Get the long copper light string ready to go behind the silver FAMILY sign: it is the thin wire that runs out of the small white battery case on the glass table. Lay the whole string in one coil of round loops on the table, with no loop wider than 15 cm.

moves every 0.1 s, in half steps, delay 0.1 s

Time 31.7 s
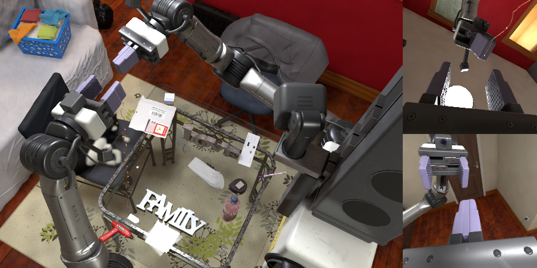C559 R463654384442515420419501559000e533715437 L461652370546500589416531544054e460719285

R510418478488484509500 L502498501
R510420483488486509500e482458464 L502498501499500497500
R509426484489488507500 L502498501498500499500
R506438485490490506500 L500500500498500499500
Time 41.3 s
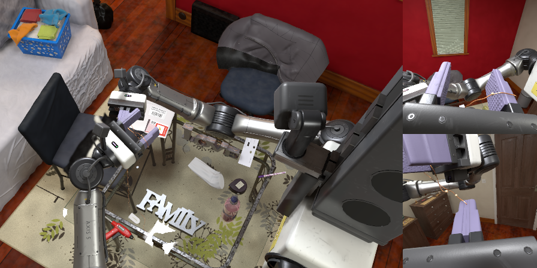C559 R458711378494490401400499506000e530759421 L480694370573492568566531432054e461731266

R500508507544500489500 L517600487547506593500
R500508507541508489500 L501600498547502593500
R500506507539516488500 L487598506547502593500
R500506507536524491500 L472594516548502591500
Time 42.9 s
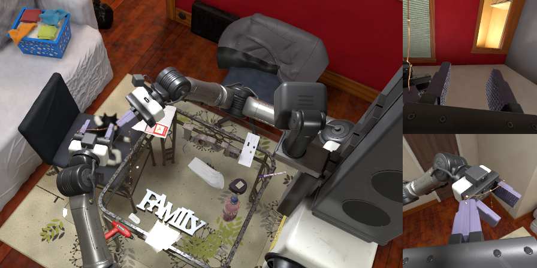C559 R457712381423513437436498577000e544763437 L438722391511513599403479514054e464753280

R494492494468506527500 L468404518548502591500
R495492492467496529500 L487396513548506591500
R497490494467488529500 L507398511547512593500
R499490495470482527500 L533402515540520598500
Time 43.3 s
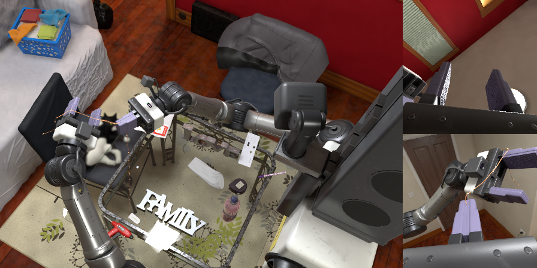C559 R456710379425483436435504576000e546774430 L435701394517487598439421500054e466753293

R499492495474476524500 L554410515531526602500
R499494495479468520500 L571420509524526605500
R500494496484464519500 L578438502521520603500
R505494496491468516500 L570458495519512590500
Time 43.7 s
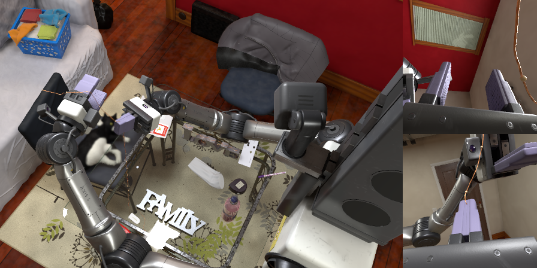C559 R455709378444462427420504560000e543779421 L449684396542493590508401488054e466741305

R505496496496472511500 L554474490518506568500
R504500498499480506500 L537484489515502546500
R501498498501488503500 L522492490510500527500
L512496495505500512500
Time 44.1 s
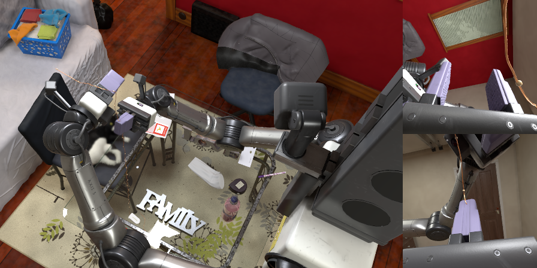C559 R456708378458458420412500547000e540778416 L457680394546501589544413478054e465739304

R500498500500498500500 L503500499
hold
hold
hold
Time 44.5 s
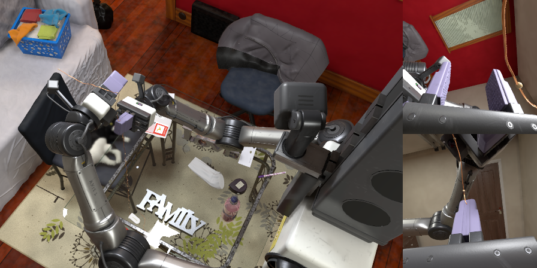C559 R456708378458457420411500546000e540778416 L458680394546501589545413478054e465739304

R500500500500500500530
hold
hold
hold
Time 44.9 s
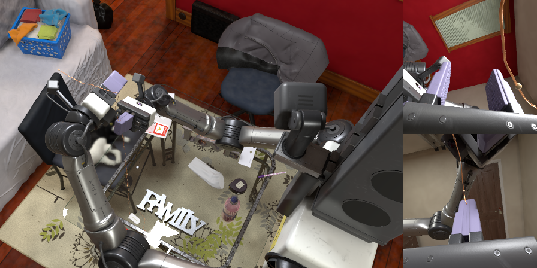C559 R456708378458457420411500546008e540778416 L458680394546501589545413478054e465739304

hold
hold
hold
hold
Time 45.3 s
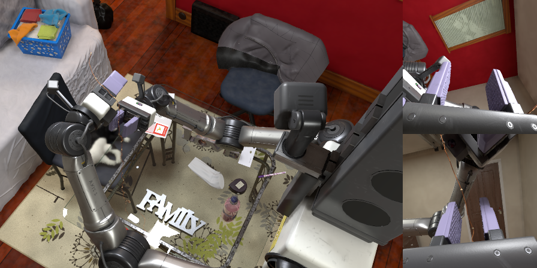C559 R456708378458457420411500546030e540778416 L458680394546501589545413478054e465739304

hold
hold
hold
R498504496 L501502498498500492500
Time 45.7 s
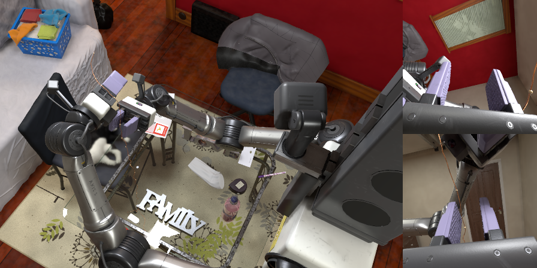C559 R456708378458457420411500546030e540778416 L458680394546501589545413478054e465739304

R497508494 L502506497492502482500
R496514495 L505512496484502465500
R496516500 L506516497474500450500
R496520502 L503520499461500428500
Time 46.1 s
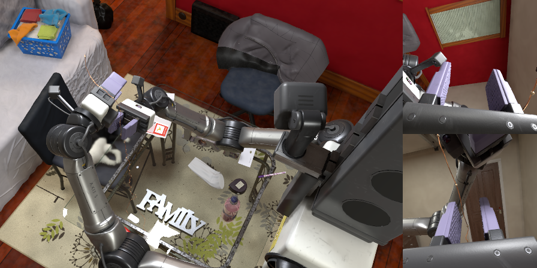C559 R455711377458458420411500546030e540779415 L459683394546499589522403488054e465741302

R496522502 L497522501452500412500
R495526501 L487526506448500402500
R494530503 L478532513448502402500
R492536505502500501500 L474536513447502401500
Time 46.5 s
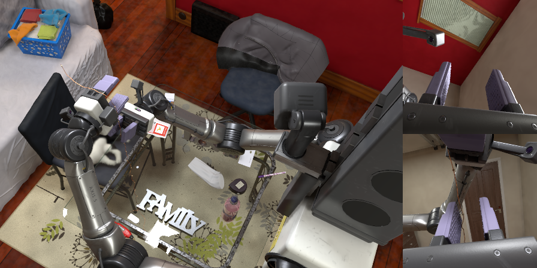C559 R454716377458457420411500546030e541781414 L456688395547499589457412522054e464741299

R492540505 L477538512447500401500
R492544502 L483542509447500401500
R492544502 L489544507447500401500
R492544505 L490544506447500401500
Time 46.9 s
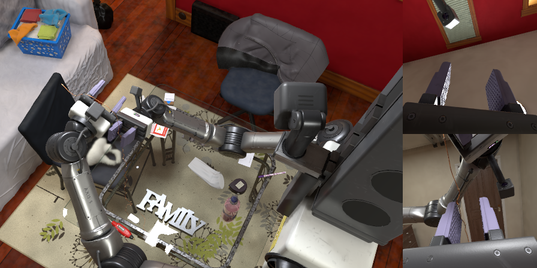C559 R453725378458458419411500546030e543784412 L452697397547499589414476545054e464742296

R492542505 L491544504448500400500
R491544504 L491544504448500400500
R491544504e504512481 L494544503447502401500
R492542505 L500540500447502401500
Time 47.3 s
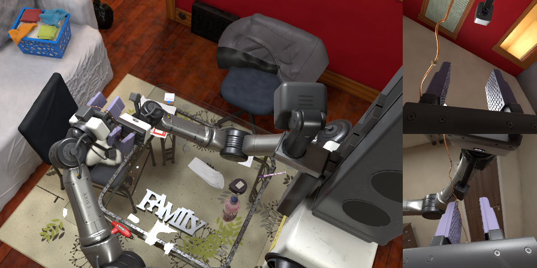C559 R451734379459458419411500546030e544787409 L451706398546499589426554540054e463743292

R492540505 L506540497447502401500
R494536503 L510536494447500401500
R494530503 L510532494447500401500
R495526501 L501526498447502401500
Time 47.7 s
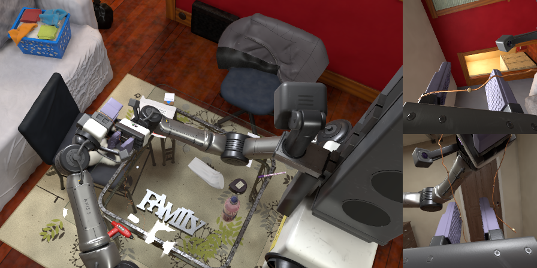C559 R450742380459458419411500546030e545788407 L452714397546499589485598509054e462743286

R494526503 L491526504447502401500
R494530503 L482528510448502402500
R494534503 L476534514447502401500
R494538503 L476538514447502401500
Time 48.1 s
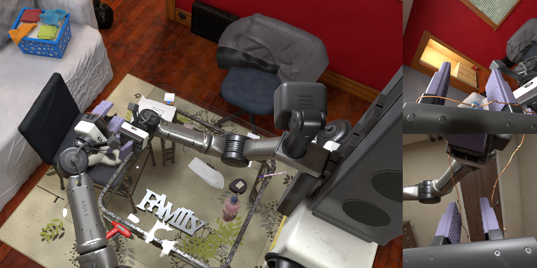C559 R448748380459458419411500546030e545789406 L449720399547498588553580473054e462740286

R492540505 L481540509446500403500
R492542505 L486544508447500404500
R492542505 L490544506448502402500
R494544503 L492544505447502401500
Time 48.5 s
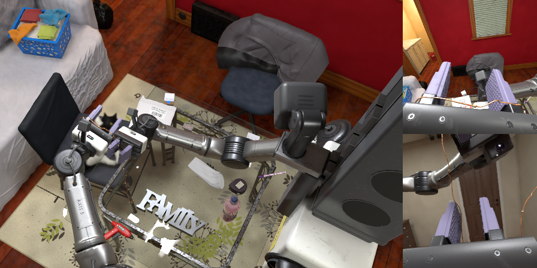C559 R447757381459458419411500546030e545789405 L446729400546498589588512454054e461738287

R494544503 L495542504447502401500
R495544501 L499542502447502401500
R497542501 L503542499447502404500
R500536500 L508536495454500417500
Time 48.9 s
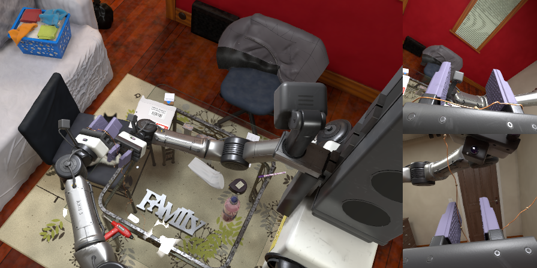C559 R446766382459458419411500546030e545790404 L445738401547499588568436463054e461736287

R500528500 L510528494463500432500
R500518500 L509518496475500453500
R500510500500500500470 L505510496484500472500
R500504500 L504504498494500487500
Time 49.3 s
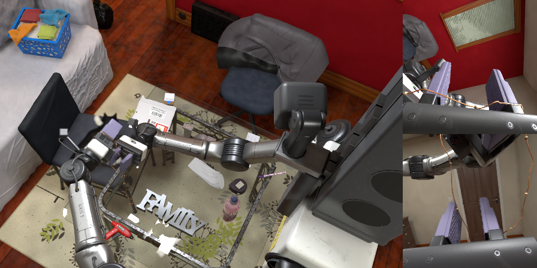C559 R446770382459458419411500546030e545790403 L447742400546499589538410479054e461735285

hold
hold
hold
hold
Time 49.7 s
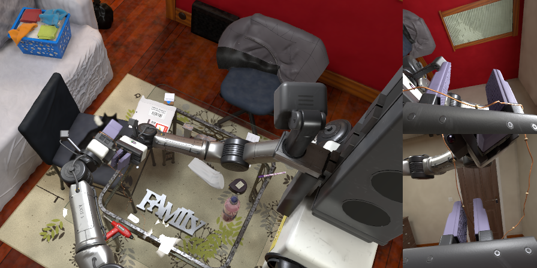C559 R446770382458458419411500546005e545790403 L447742400546498589537409480054e461735285

hold
hold
hold
hold
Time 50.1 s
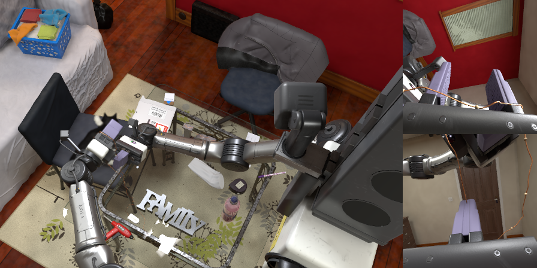C559 R446770382458458419411500546000e545790403 L447742400546498589537409479054e461735285

hold
hold
hold
hold
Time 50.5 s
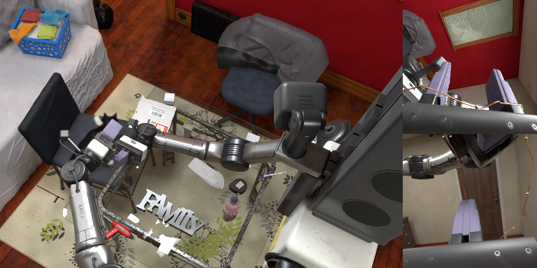C559 R446770382458458419411500546000e545790403 L447742400546498589537409479054e461735285

hold
hold
hold
hold
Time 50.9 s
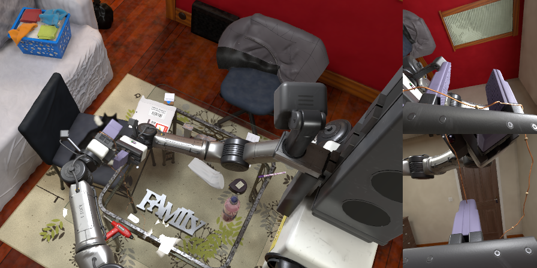C559 R446770382458458419411500546000e545790403 L447742400546498589537409479054e461735285

hold
hold
hold
hold
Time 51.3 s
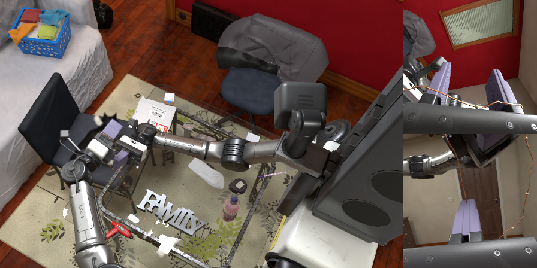C559 R446770382458458419411500546000e545790403 L447742400546498589537409479054e461735285

hold
hold
hold
hold
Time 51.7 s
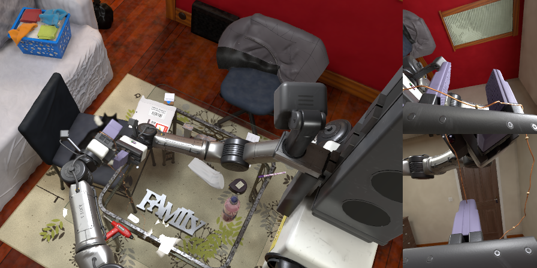C559 R446770382458458419411500546000e545790403 L447742400546498589537409479054e461735285

hold
hold
hold
hold
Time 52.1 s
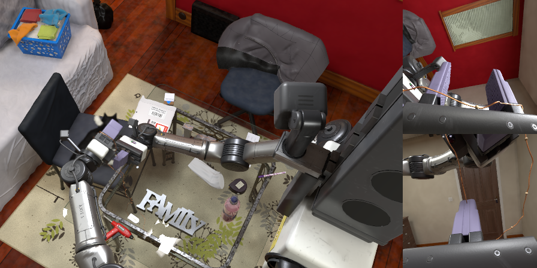C559 R446770382458458419411500546000e545790403 L447742400546498589537409479054e461735285

hold
hold
hold
hold
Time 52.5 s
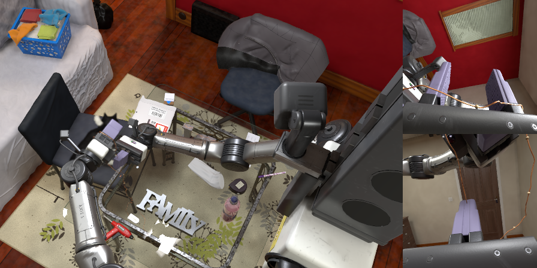C559 R446770382458458419411500546000e545790403 L447742400546498589537409479054e461735285

hold
hold
hold
hold
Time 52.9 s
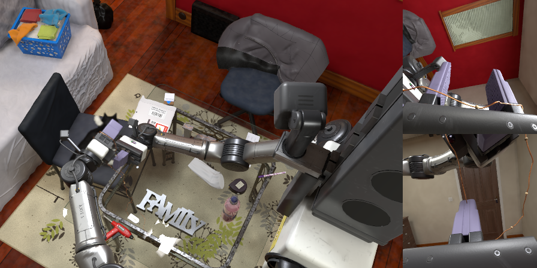C559 R446770382458458419411500546000e545790403 L447742400546498589537409479054e461735285

hold
hold
hold
hold
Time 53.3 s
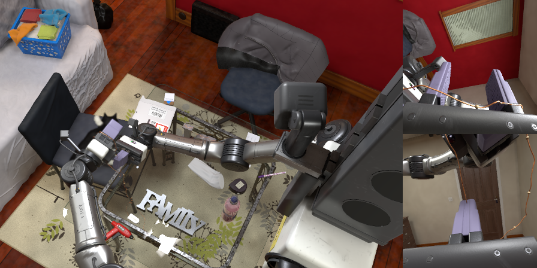C559 R446770382458458419411500546000e545790403 L447742400546498589537409479054e461735285

hold
hold
hold
R500500500500500500530
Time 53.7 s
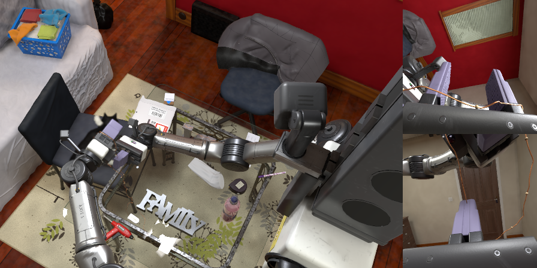C559 R446770382458458419411500546000e545790403 L447742400546498589537409479054e461735285

hold
hold
hold
hold
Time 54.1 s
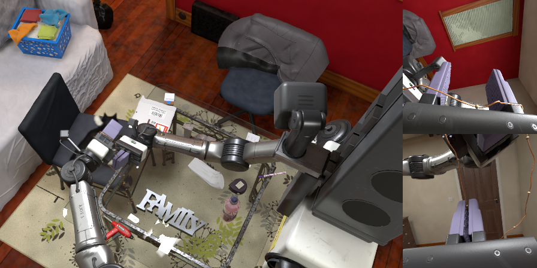C559 R446770382458458419411500546012e545790403 L447742400546498589537409479054e461735285

hold
hold
hold
hold
